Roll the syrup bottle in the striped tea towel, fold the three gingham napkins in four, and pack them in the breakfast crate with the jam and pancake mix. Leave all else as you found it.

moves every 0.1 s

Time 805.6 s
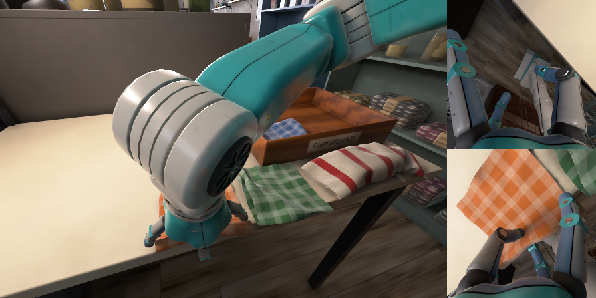C536 R493565289492596527527528408000t500498621i575500622m500512620r425500622e547500326 L394532233500600501479500598058t500535623i597500608m500464623r404500608e377441172 E469535

R499485505
R499485506
R498484507
R498483508
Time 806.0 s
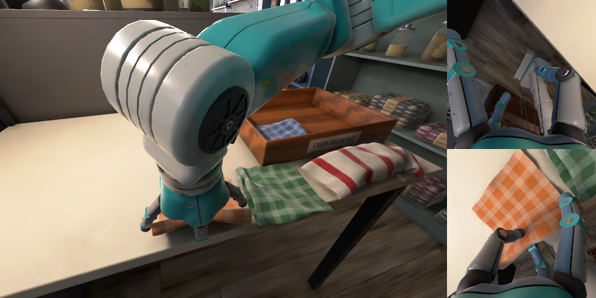C536 R493558292492596527527528408000t500498621i575500622m500512620r425500622e548496328 L394532233500600501479500598058t500535623i597500608m500464623r404500608e377441172 E469535

R498483508499499500500
R498484510
R497483511500498500500e503484506
R497483512e502483505
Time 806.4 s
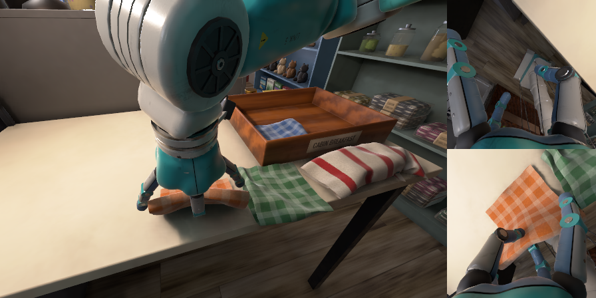C536 R491552296491596526529527408000t500498621i575500622m500512620r425500622e549490330 L394532233500600501479500598058t500535623i597500608m500464623r404500608e377441172 E469535

R497482512
R497483513500499500500
R497483514500498500500
R498481514500495500500
